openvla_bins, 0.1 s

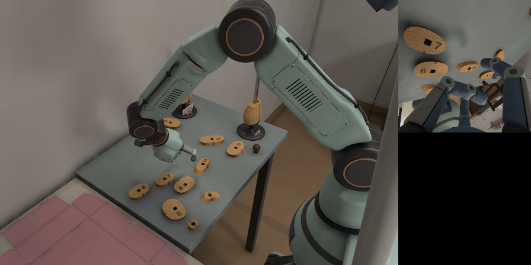R -59 82 1008, 34 45 83, 59 -78 19, 58, tips 0 28 102, 36 20 147, -36 20 147. Base. Camera 1576, 1 -79 -61

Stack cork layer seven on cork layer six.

114 140 123 127 130 130 104 128 128 128 128 128 128 128 128 128 128 128 128
